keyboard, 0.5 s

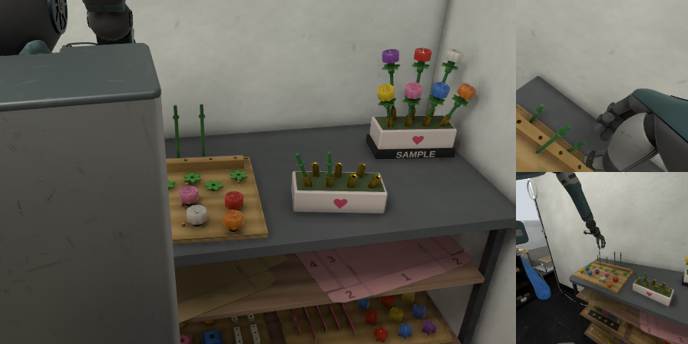R -281 461 1067, 0 100 1, -8 -1 100, 24, tips 15 27 125, 24 67 125, 6 67 125. Base. Camera 669, 1 51 86, 100 -2 0

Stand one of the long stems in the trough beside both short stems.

> a30 f13 w9 k1 q2 x1
